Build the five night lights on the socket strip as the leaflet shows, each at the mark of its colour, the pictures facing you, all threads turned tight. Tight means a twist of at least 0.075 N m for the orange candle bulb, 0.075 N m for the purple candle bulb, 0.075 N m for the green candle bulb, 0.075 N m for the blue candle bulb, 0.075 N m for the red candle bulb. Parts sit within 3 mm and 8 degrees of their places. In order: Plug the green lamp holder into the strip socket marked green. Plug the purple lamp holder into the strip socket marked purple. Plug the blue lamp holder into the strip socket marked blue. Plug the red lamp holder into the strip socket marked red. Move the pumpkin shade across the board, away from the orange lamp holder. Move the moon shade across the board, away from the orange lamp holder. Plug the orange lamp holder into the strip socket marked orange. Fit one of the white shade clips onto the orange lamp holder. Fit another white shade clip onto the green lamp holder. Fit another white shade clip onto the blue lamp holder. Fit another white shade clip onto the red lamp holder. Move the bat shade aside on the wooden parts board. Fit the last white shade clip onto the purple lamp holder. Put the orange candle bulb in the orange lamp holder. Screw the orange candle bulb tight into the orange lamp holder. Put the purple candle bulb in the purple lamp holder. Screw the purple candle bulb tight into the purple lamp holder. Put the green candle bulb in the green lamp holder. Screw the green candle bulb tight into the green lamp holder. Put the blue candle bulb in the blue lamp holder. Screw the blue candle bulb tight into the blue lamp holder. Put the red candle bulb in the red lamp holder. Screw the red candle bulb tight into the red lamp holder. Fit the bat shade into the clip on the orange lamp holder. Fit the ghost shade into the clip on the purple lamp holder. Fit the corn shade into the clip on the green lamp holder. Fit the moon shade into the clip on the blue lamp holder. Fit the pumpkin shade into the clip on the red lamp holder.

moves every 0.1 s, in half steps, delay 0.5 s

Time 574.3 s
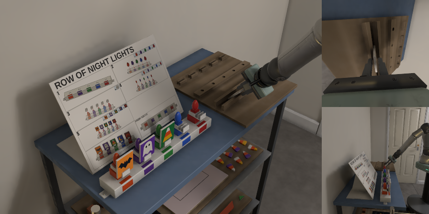C537 R574696535467575557447435554018e619585446

R500500500500500500500
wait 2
R501494497
R503486492
R510474487
R512464482
R510450475497500499500
R503436469496500495500
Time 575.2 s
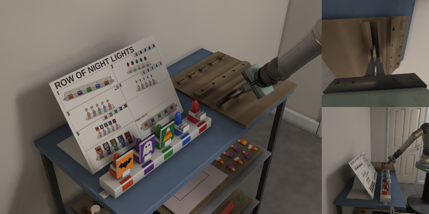C537 R574696535467575557446435554005e619585447

R492426462495500491500
R476422456491500488500e573454510
R462424451488500485500e557466519
R447428447485500484500
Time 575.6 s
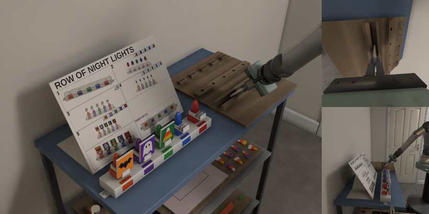C537 R576691532467575557446435554005e625580444

R435436444485500484500
R429446439485500484500
R423460435485500484500
R418470433485498484500
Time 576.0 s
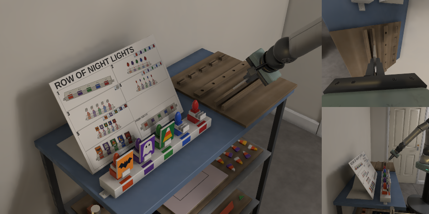C537 R574675524472580554443441557005e640569445

R416484432485498482500
R416496432483500483500
R416512434483500483500e417564496
R419524435483498485500
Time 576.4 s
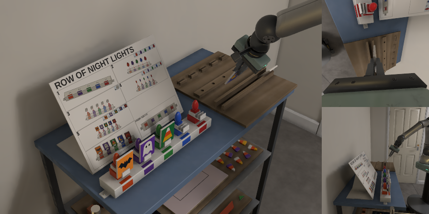C537 R561661511482588544436455563005e643568448

R422540436483498485500
R431552443482500486500
R444558455484500487500
R457556465487500488500
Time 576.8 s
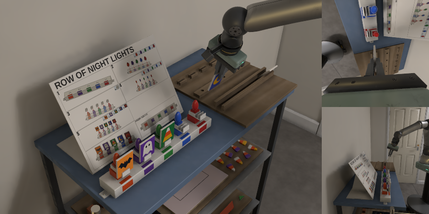C537 R545657498493593535432470566005e629577448

R472544479491500493500
R485532489494500496500
R496514495
R497506499
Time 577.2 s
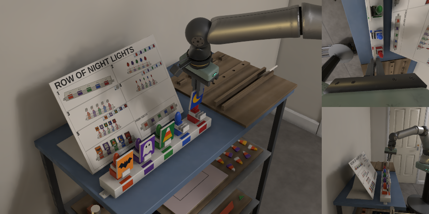C537 R526665482506598521428490569005e610595450

hold
hold
hold
R500500500
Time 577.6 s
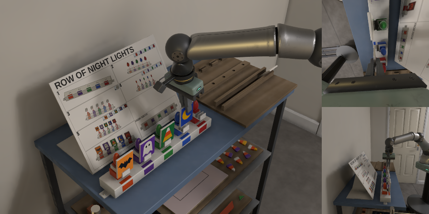C537 R520674477512598514428499569005e601608453

R501504502
R501508502
R500510500
R500510500
R500510500
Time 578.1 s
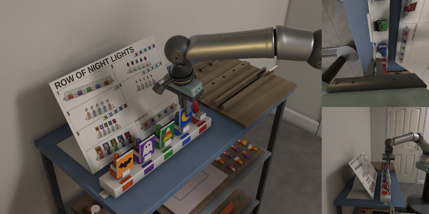C537 R519675476513598513428500569005e600609453

R498510501
R498512501499498498500
R497510503497498497500
R497506503496500495500
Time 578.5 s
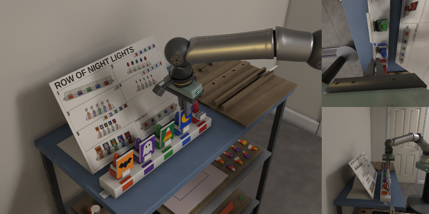C537 R519677477513598513428500569005e600609453

R495502504493500494500
R496504506493500494500
R496504506496500495500
R497502503497500497500
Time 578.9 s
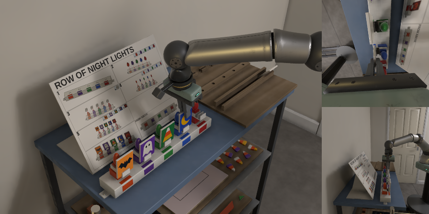C537 R519679477513598513427501569005e600611454

R497502503499500498500
hold
hold
R500500500500500500500
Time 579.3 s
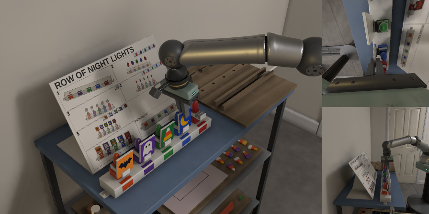C537 R518680477518598508427508568005e597617458

hold
hold
hold
R500500500500500500510
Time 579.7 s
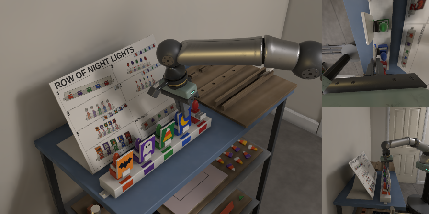C537 R518680478520598506428511568005e596620460

R500500500500500500509
hold
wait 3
R499502503503500501500
R501502502504500505500
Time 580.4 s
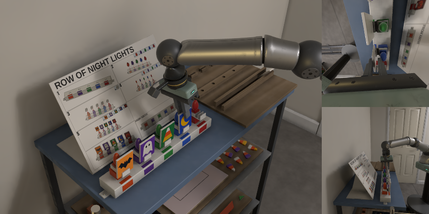C537 R518680478520598506428510568014e596620460

R502500499504500505500
R503498497504500505500
R502500495507500506500
R502498495507500506500
R503498497507500506500
R504500499507500506500
R505496496505500507500
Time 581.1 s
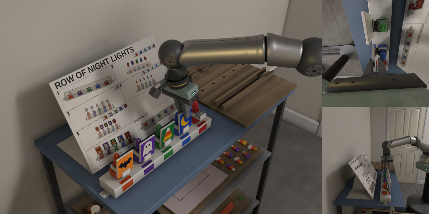C537 R518680478518598509427507568014e597617458

R502488495505500507500
R501476497504500505500
R504466499504506505500
R508460503503514507500
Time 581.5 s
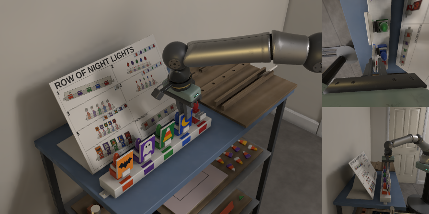C537 R519680477514598513427501569014e599611454

R516462513502524512500
R527468526502536516500
R540480538502546521500
R550490545501554525500
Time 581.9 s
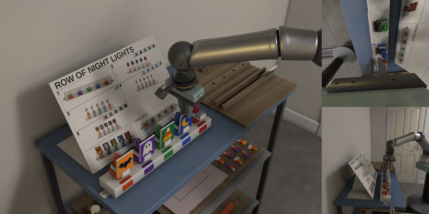C537 R520678476509598516427495569014e602606451

R560498554499558526500
R566504560498558527500e557444493
R572508564496558527500e555450498
R575510565494558528500e553454505
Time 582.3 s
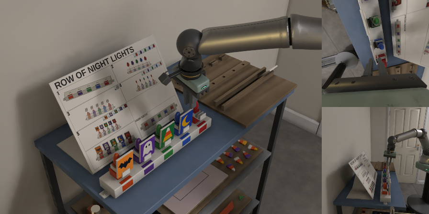C537 R523670479503598518442488581014e608597449

R576510569491556527500
R577512571489556528500
R579514572487556527500
R581514571487554527503
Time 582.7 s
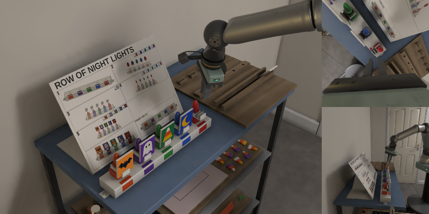C537 R536669491491598518485481597014e621583448

R579514572485554527500
R579514572482552526500
R579514572480552525500
R581516571478552526500
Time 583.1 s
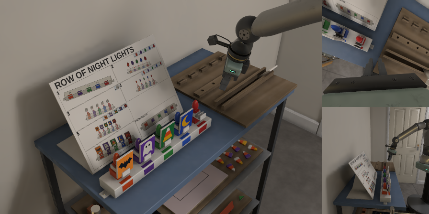C537 R553672506478596519532489594014e633573451

R579516572479552528500e536490555
R578516573477550528500e531494552
R576516569472550528500
R574516570470550529500
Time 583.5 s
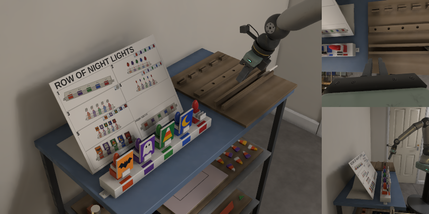C537 R568674520467593519564507576017e643567460

R569518568470548527500
R567518566468548528500
R561518562466548528500
R553520559466546528500
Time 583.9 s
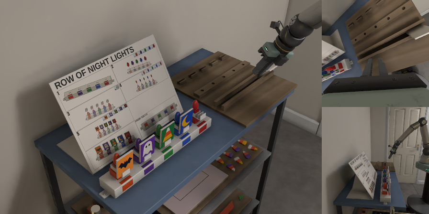C537 R588678538454587519585536538017e651565473

R539520551467540526500
R529520540470534522500
R518518530478524515500
R510514520487516510500
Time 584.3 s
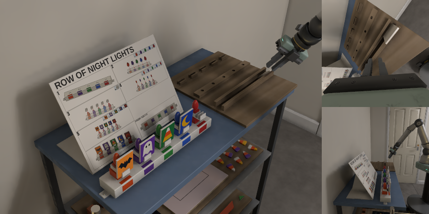C537 R604682553444580518581558494017e653567485

R504508509493510505500
hold
hold
hold
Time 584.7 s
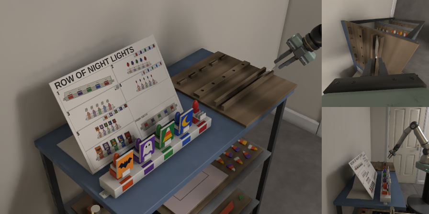C537 R613687565434573518560566455017e651573498

hold
R494506502
R491512504
R485520506499498503500
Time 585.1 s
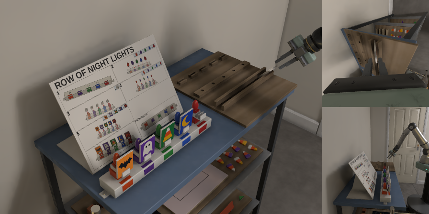C537 R615689567433571519553565446017e651575501

R481526507
R480526510
R484522508
R490514506
R494508502
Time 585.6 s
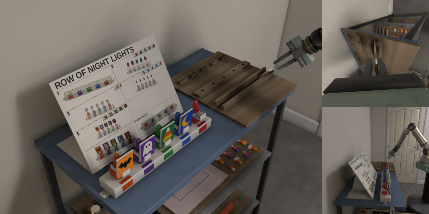C537 R613690568432571519554565446017e650576502

hold
hold
R498500501500500500483
hold
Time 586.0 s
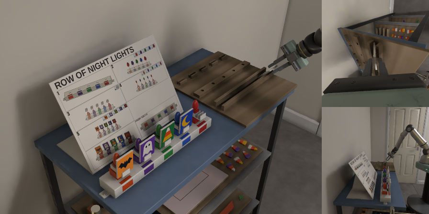C537 R610695570432571518553565446017e646580506

hold
hold
hold
hold
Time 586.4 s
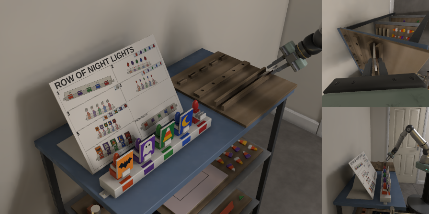C537 R609696570432571518553565446014e645581507

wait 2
R504494499
R507486495
R514474492
R516464487
R512456476497500497500
R501452465493500494500
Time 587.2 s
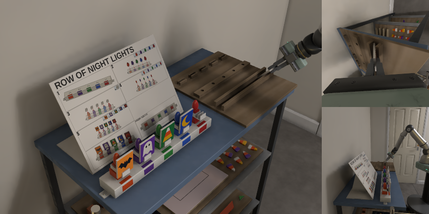C537 R609696570432571518554565446005e645581507

R479454450490498491500
R456460438487498488500
R438470430486498486500
R426476426486498486500
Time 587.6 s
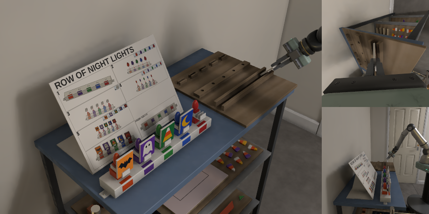C537 R611691568432571518553565446005e649577503

R417480425486498486500e484490448
R415482424486498486500
R415484426487500488500
R418486427487500490500
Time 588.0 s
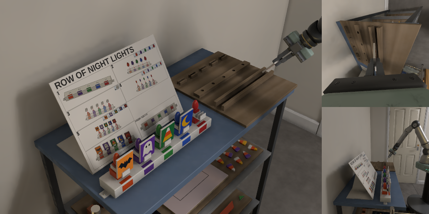C537 R609682560435575513557559443005e653569491

R417486425487500490500
R415486426487500488500
R414488428489498487500
R413488426489498487500
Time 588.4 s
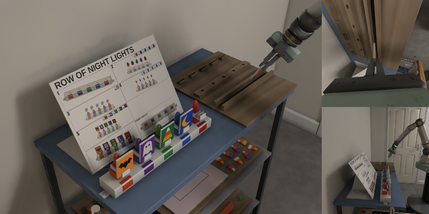C537 R590676541445584503564544438005e651566479

R415490426487500488500
R415492426487500488500
R416496427486500486500e441536469
R419500429488500485500
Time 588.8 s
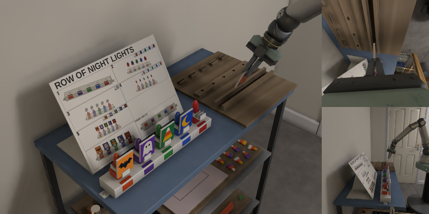C537 R571673524453588495568532434005e645567472

R428506436489500487500
R443512447489500487500
R461514466490500491500
R475512480494500496500
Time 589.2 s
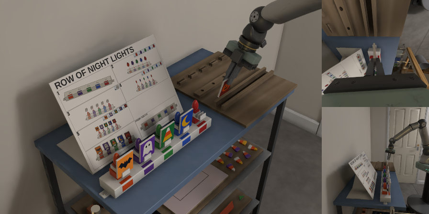C537 R552671508462592486571519432005e634572466

R490506491497500499500
hold
hold
hold
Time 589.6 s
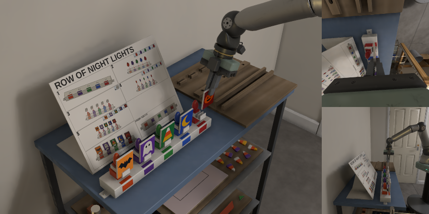C537 R537672494473594477572504431005e622582461

hold
R500502500
R500504500499500498500
R499508503499502498500
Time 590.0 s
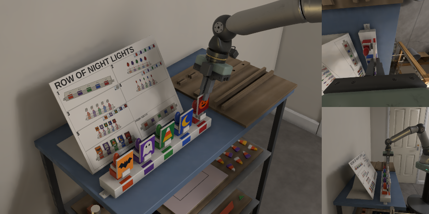C537 R533674491475594475572501431005e619585461

R499510503
R501510502
R501510502
R501512502
R500512500
R498510501499502498500
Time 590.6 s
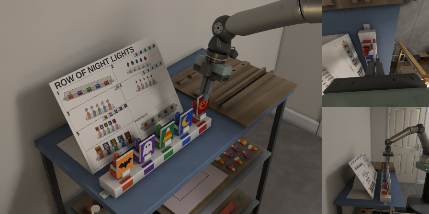C537 R533675491476594475572500431005e618585461

R498510501
R499508503497500497500
R497504503493500494500
R495504504493500494500
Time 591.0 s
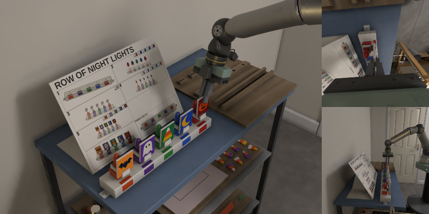C537 R533678491476594475572500430005e617586461

R495504504495500493500
R495500504496500495500
R495502504497500497500
hold
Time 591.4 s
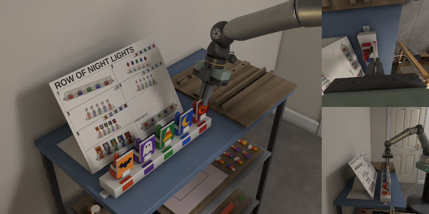C537 R533680492477594474571498430005e616587462

hold
R500500500500500500500
hold
hold
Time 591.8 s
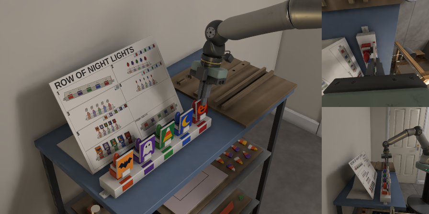C537 R532680492482593469571491431005e613591465

hold
hold
R500500500500500500510
R500500500500500500509
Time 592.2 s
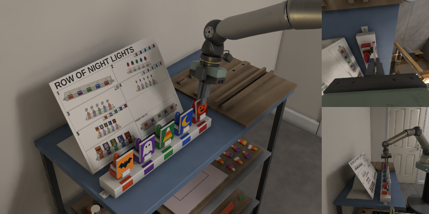C537 R532680492483593468571489431005e612592465

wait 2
R498500501
R498502501503500501500
R500502500503500503500
R502500499503500503500
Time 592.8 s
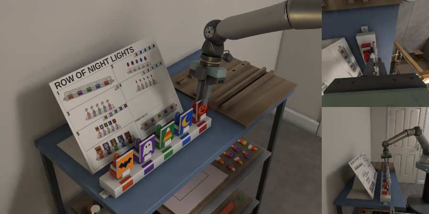C537 R532680492483593468571489431014e612592465

R502500499503500503500
R503500497504500505500
R503500497504500505500
R503500497504500505500
R503500497506500504500
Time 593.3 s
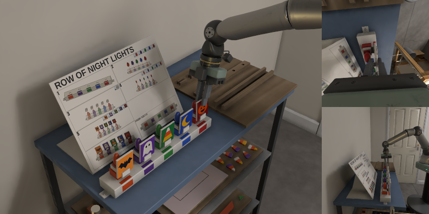C537 R532680493482593469571491431014e613591465

R503498497506500504500
R501498497504500505500
R504500499504500505500
R504496499504500505500
